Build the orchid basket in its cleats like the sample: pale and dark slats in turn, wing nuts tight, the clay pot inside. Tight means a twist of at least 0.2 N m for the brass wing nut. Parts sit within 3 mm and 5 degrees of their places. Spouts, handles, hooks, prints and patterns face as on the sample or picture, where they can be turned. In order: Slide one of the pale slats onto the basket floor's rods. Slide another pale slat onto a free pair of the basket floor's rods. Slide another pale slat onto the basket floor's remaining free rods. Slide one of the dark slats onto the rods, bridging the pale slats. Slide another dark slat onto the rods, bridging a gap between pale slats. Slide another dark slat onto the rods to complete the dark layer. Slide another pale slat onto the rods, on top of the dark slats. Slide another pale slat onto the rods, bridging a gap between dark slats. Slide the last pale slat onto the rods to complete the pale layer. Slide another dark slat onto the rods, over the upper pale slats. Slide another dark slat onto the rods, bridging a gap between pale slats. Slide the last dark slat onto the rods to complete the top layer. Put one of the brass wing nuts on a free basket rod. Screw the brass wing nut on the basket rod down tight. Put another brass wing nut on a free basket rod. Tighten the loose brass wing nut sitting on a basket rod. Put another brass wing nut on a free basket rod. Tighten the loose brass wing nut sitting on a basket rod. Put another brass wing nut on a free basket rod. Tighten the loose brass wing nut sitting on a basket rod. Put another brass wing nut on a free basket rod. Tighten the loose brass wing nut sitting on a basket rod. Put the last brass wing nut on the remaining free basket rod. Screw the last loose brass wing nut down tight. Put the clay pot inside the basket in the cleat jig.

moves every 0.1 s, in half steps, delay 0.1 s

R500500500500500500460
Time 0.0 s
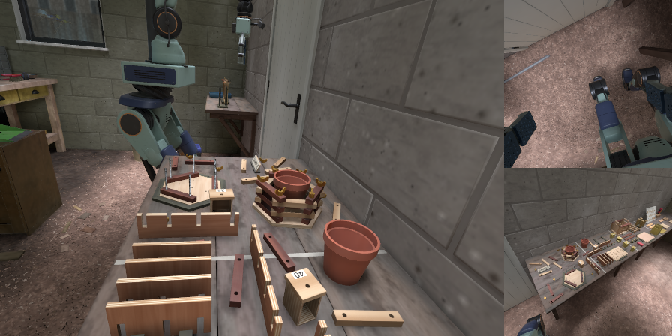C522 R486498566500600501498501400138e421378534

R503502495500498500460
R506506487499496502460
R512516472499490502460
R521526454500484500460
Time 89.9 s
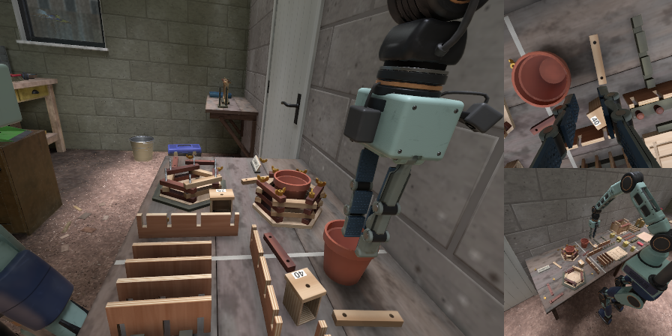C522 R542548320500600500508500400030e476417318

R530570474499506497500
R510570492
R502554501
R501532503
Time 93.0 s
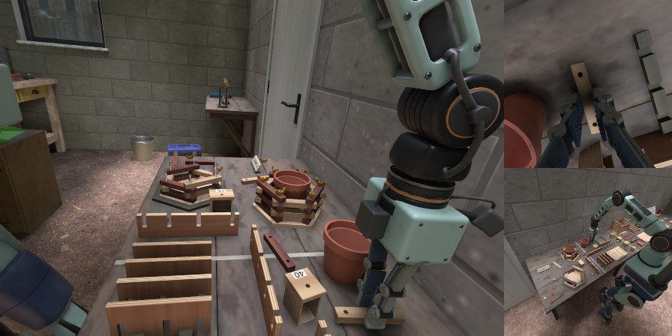C522 R548572316501600500504500400016e486436315

R500410500
R495404504499498502500
R475414522499488502500
R450432542499478502500
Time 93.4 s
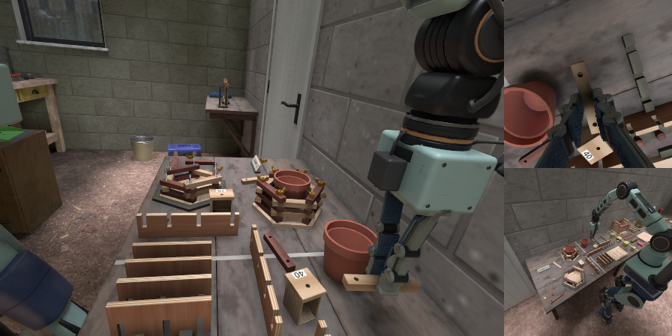C522 R548555316501600500505500400016e482426315

R434458558500470500500
R426478567501464503500
R422492569501462503500
R422496569499462502500
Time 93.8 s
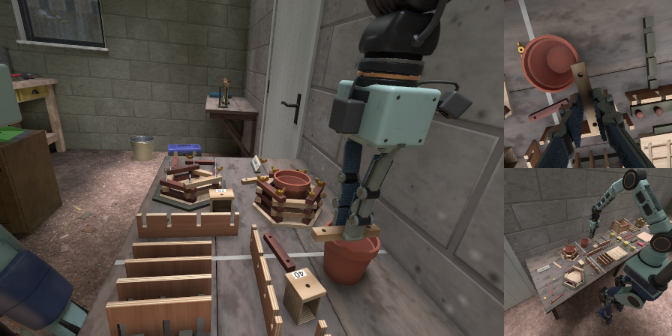C522 R535545327501600500526500403016e472413319

R421498571500462500500
R422500569502462501500
R422500569501462503500
R421500571499460502500
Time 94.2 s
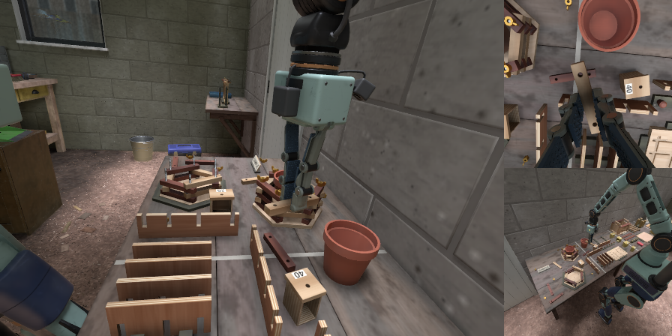C522 R518544342501600500552500415016e464406324

R421500571500462500500e465482537
R421500571502462501500
R419500570502462501500
R423500568499462502500
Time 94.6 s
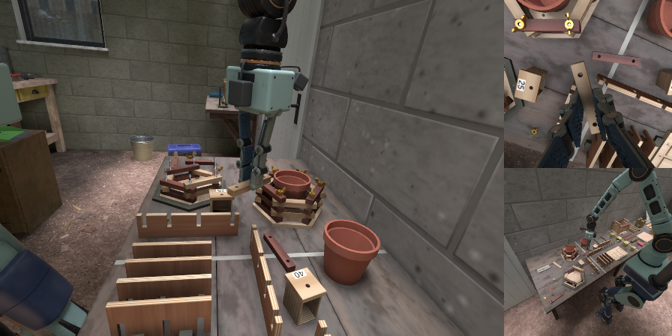C522 R500544358501600500575500434016e457402332

R422500569499462502500
R420500573500462500500
R421500571502462501500
R419500570502460501500
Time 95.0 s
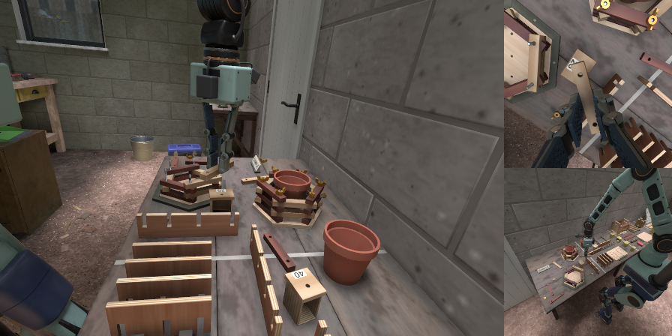C522 R483544373501600500590499457016e449400339

R422500569500462500500
R422500569500462500500
R422504569502462501500
R423508568502462501500
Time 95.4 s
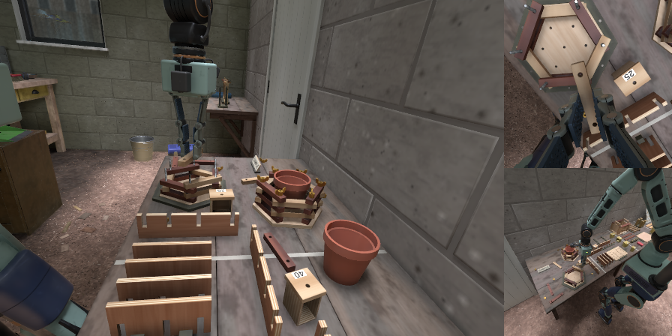C522 R466544388501600500599499485016e442400346

R433514559500468500500
R443518550500474500500
R467518531502482501500
R484516514502490501500
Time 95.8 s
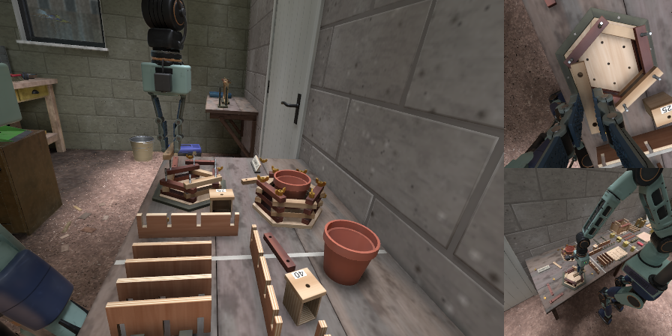C522 R451547401501600500599499510016e437403355

R495510504
hold
R500502500
hold
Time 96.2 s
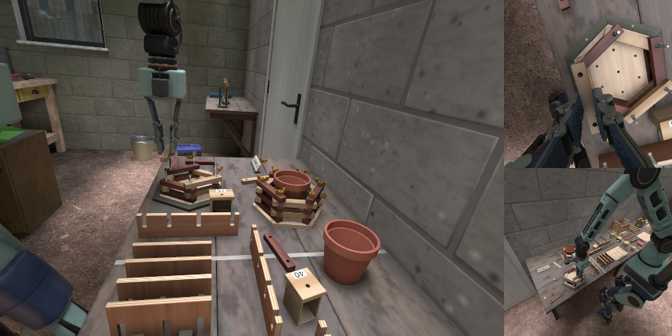C522 R448550403500600501599500515016e437405357

hold
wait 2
R500510500
R500520500
R500522500
